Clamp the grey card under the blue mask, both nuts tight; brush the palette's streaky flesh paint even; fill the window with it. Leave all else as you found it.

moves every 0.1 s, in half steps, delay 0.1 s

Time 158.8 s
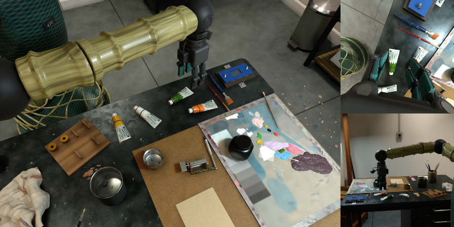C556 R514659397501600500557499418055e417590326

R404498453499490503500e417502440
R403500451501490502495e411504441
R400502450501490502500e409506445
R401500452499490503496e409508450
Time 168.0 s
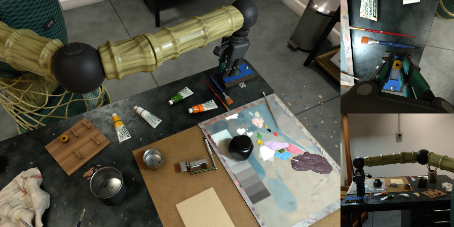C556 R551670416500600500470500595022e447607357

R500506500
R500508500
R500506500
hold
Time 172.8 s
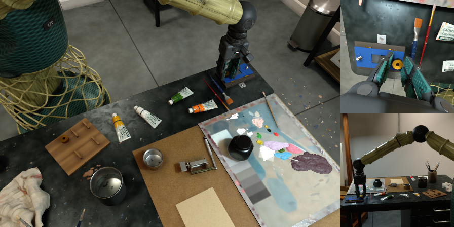C556 R551672416500600500411500455031e446564387

R498500501502390499500
R499500498499392498500e499530456
R500500500499392498500
R500500500500392500500
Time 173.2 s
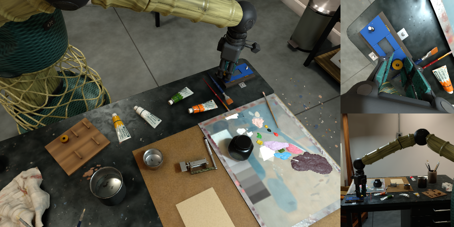C556 R551672416500600500473500404031e445571378

R499500503500390500500e502532468
R500500500500390500500
R499502498500392500500
R500500500500396500500e498528473
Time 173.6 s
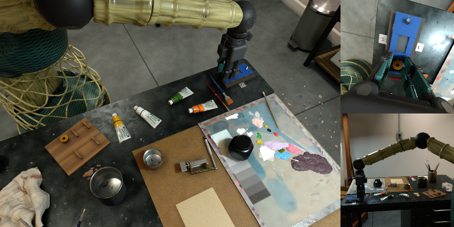C556 R551672416500600500544500410031e446576373

R499500503500396500500
R500500500502396499500
R500500500500396500500e499528479
R500498500499396498500
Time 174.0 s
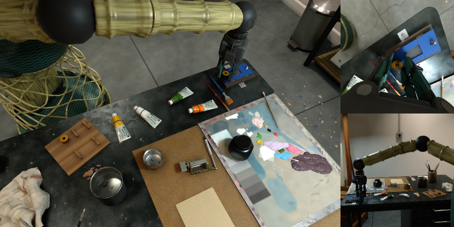C556 R551672416500600500598500479031e446583367

R500502500500396500500
R500498500500396500500e500526484
R500498500500396500500
R500502500500394500500e501526486
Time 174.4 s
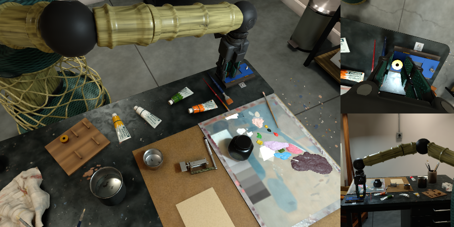C556 R551672416500600500589500546031e446587364

R501500502502396499500
R498500501502396499500e502524487
R498500501500394500500e502532487
R500500500499396498500e502562476
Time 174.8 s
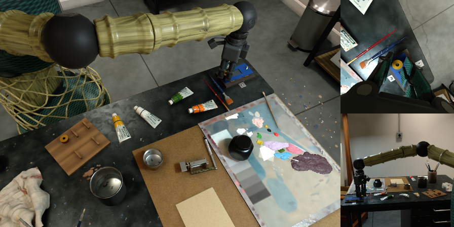C556 R551672416500600500520500598031e446594361

R500500500499412498500e502580473
R501502497500452500500
hold
hold
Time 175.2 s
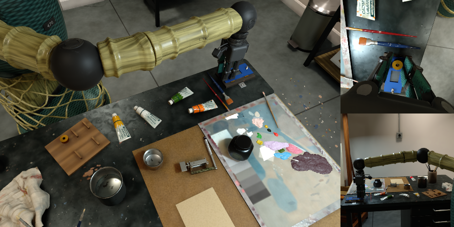C556 R551672416500600500469500595031e447604357

R498500501500500500482
hold
hold
hold
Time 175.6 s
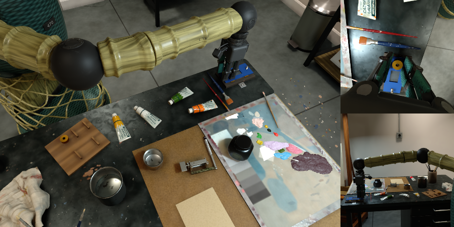C556 R551672416500600500469500595031e446604357

hold
hold
hold
hold
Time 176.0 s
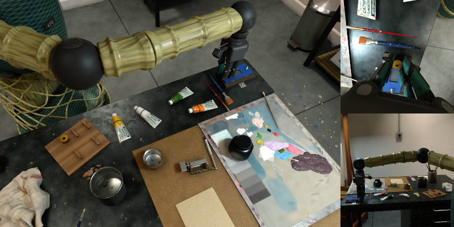C556 R551672416500600500469500595022e447604357

R500500500500516500500e499488503
R500500500500556500500e500440519
R500500500500592500500e498420527
R500500500498604501500
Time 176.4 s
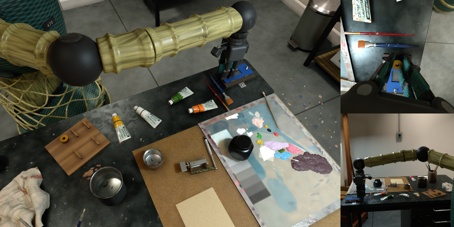C556 R551672416500600500497500600022e446594360

R500500500498604501500
R500500500500604500500e499478510
R500500500500604500500
R500500500501606502500e501480513
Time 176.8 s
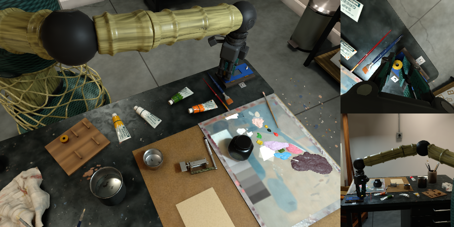C556 R551672416500600500562500579022e446589363

R500500500501606502500
R500500500501606502500e499476514
R500500500499606503500e503482517
R500500500499604503500
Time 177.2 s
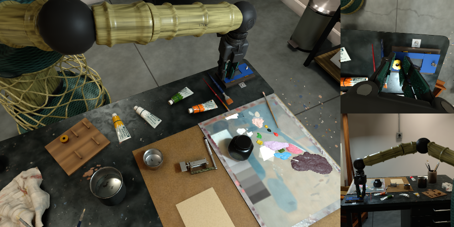C556 R551672416500600500600500500022e446583366

R500500500499604503500e501476521
R500500500499604503500
R500500500499604503500e500476523
R500500500501606502500
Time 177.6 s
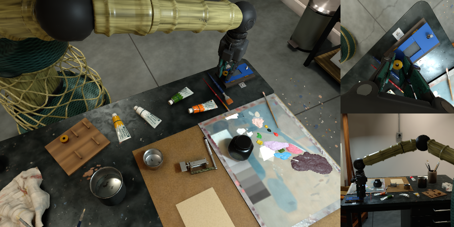C556 R551672416500600500571500429022e446577371

R501500502501608502500e500474528
R501500502501610502500
R501500502501610502500e501474532
R501500502499610503500
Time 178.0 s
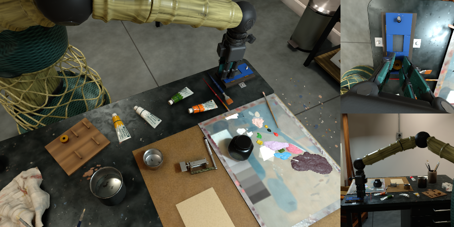C556 R551672416501600500507500400022e445572376

R501500502501610502500e501474537
R501500502500610500500
R501502502500610500500e500474539
R501502502500608500500
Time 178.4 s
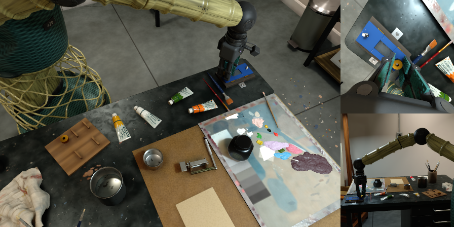C556 R551672416500600500430500429022e445566384

R501502502501610502500e502478546
R501502502499610503500
R501502502499610503500e502482550
R499502503498608501500
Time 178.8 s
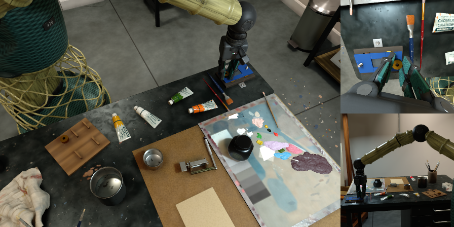C556 R551672416500600500401500514022e445560396

R501502502498610501510e501486553
R501502502501582502509
R501502502500534500500
R500500500498508501500
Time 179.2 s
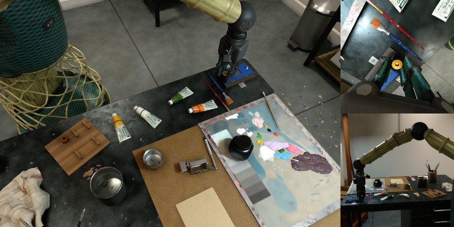C556 R551672416500600501431500572030e446558404

hold
hold
hold
hold
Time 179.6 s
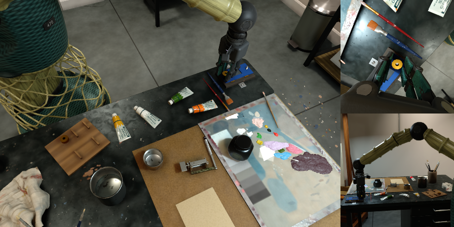C556 R551672416500600500432500573031e446558404

R500500500500492500500
R500500500500454500500
R498500501502412499500
R499500498502392499500e498516445
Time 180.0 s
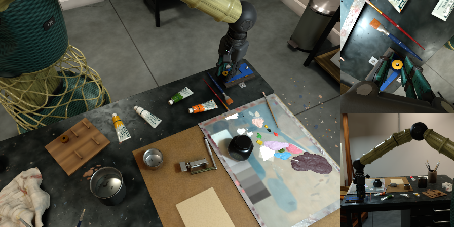C556 R551672416500600500416500555031e446559400

R499498498500390500500e498520443
R500498500499392498500
R501500502499390498500e499524452
R500500500500390500500
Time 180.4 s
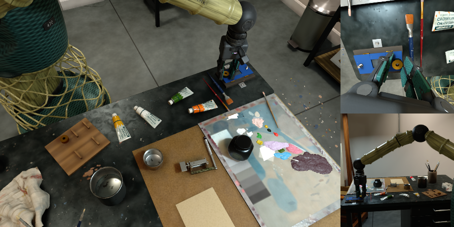C556 R551672416500600500403500475031e445563388

R499502498501390502500
R500498500500390500500e500528458
R498498501500390500500
R500500500500390500500
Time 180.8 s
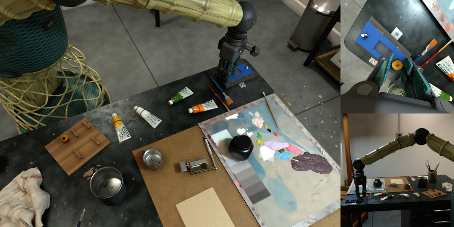C556 R551672416500600500445500417031e446568382

R500502500502390499500e501532462
R500500500502390499500
R500500500500392500500e500532469
R499500503499394498500
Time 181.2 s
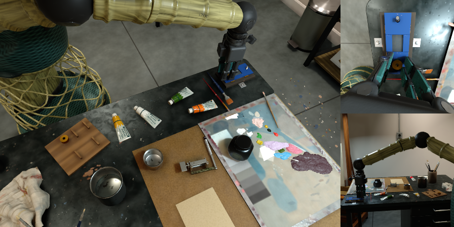C556 R551672416500600500535500406031e446576372

R500500500499396498500
R500498500500394500500e500528477
R500500500500396500500
R499502498500396500500e499528479
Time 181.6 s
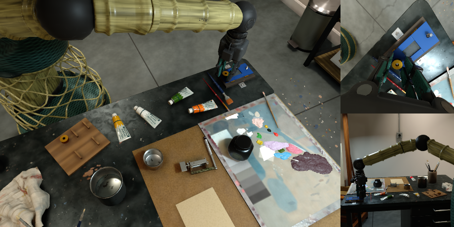C556 R551672416500600500587500451031e446580369

R498500501500396500500
R499500503500394500500e501530483
R503498501500396500500
R500500500502396499500
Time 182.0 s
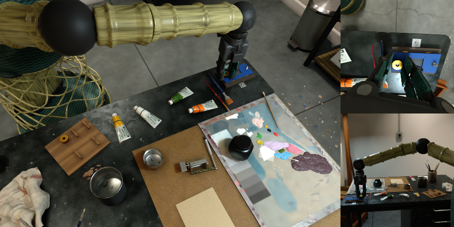C556 R551672416500600500593500537031e446588364

R500500500502394499500e499520487
R500500500499396498500e498524485
R500502500499396498500
R498500501500396500500e502530487
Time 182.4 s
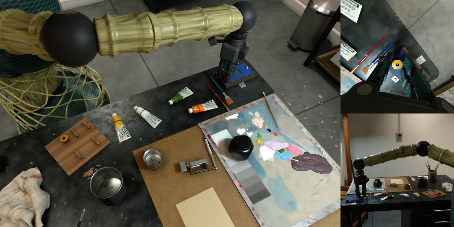C556 R551673416500600500538500592031e446592361

R498498501500396500500e503560477
R499502498500412500500e502570476
R501502497500452500500
hold
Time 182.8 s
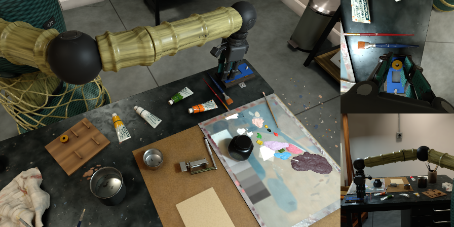C556 R551673416500600500471500596031e446603358

hold
R500502500500502500482
hold
hold
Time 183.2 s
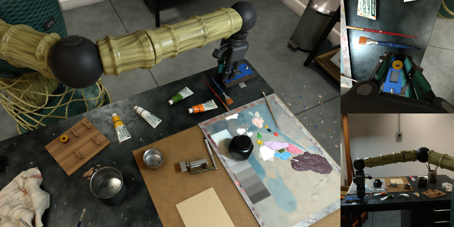C556 R551672416500600500469500595031e446603358

R500498500
hold
hold
R500498500500516500500e500484504
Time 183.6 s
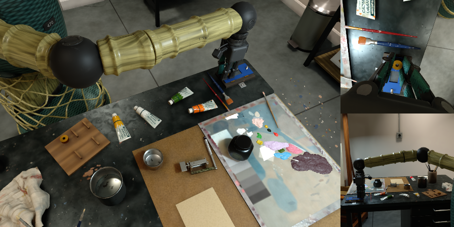C556 R551673416500600500470500595022e446603358

R500498500500556500500e498438520
R500498500500590500500e497418530
R500498500498604501500
R500498500498606501500e498468515
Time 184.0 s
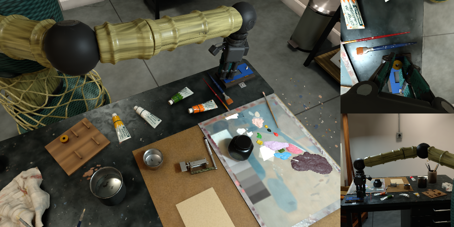C556 R551673416500600500517499599022e446590362

R500498500499604503500
R500498500499606503500
R500498500498604501500e500476516
R500498500498606501500
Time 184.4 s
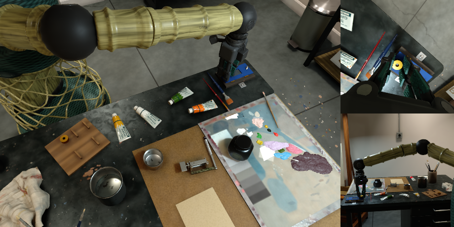C556 R551673416500600500582500557022e446585365

R500498500498606501500e500474519
R500498500498606501500
R500498500499604503500e499474522
R500498500499604503500
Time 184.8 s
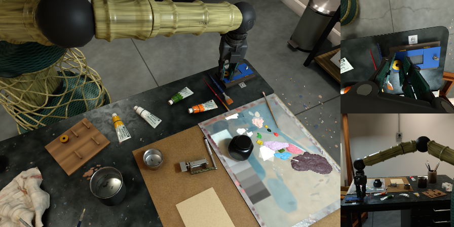C556 R551673416501600500598499481022e446580369

R500498500499606503500e501476525
R501498502499610503500
R501498502501610502500
R501498502501608502500e500472531
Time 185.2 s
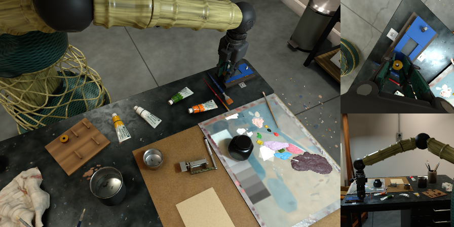C556 R551673416500600500553500416022e446573375

R501498502501610502500
R501498502501610502500e500474535
R501498502501610502500
R501498502501608502500e500474539
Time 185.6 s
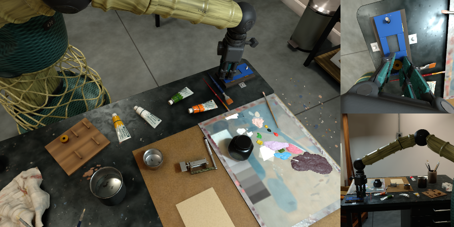C556 R551673416500600500473500404022e445567383

R501498502498610501500e500476539
R501500502498610501500
R501500502501610502500
R501500502501610502500
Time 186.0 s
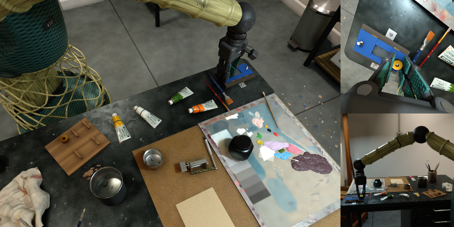C556 R551673416500600500416500446022e445563389

R501500502498610501500e500480554
R499500503498610501500
R501500502499610503500
R501500502499608503510e502490557
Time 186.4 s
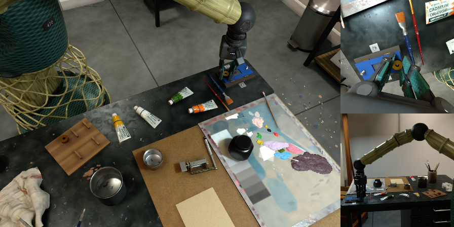C556 R551673416500600500407500536022e446558404

R501500502498576501509
R501500502500532500500
hold
hold
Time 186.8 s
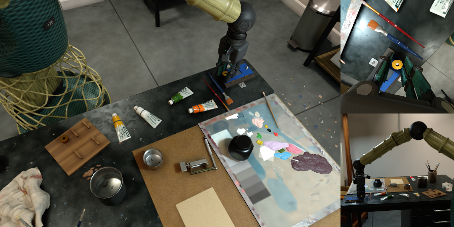C556 R551673416500600500432500573031e446557409

hold
R498500501498464501500
R498500501500428500500
R500498500500416500500e499510452
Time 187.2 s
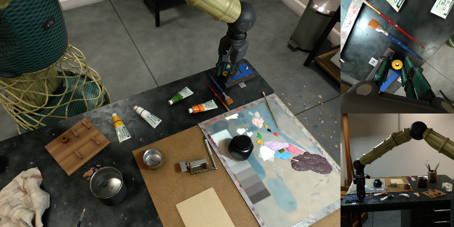C556 R551673416500600500419500559031e446557406

R500498500500416500500
R500500500500416500500
R500500500500416500500
R500500500500416500500e498516457
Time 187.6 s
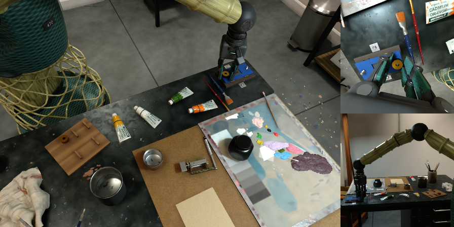C556 R551673416500600500400500499031e446560397

R500496500502422499500
R498478501502452499500
R495456499500480500500
R469448488498484501500
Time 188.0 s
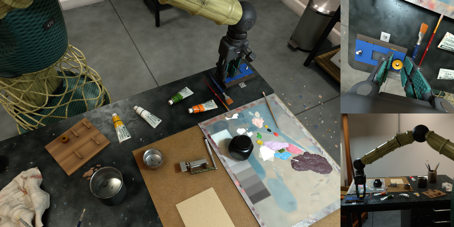C556 R551670416500600500411500455031e444560391

R444454473500478500500e454446455
R426468463502470499500e444446438
R418480461500466500500e442452435
R415490460499464503500
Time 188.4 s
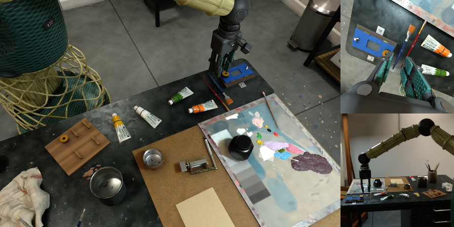C556 R538661410501600500421501439031e432548379

R417490459501464502500
R414492458500464500500
R414492458500464500500
R415494460499464503500e438480435
